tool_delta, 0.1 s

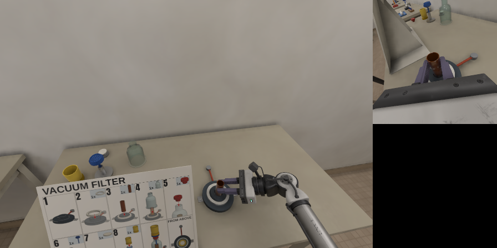R 134 584 342, -91 38 20, 22 0 98, 27. Base. Camera 666, 0 62 78, 100 0 0

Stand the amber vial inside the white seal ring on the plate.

R495500502500500500497 B500500500
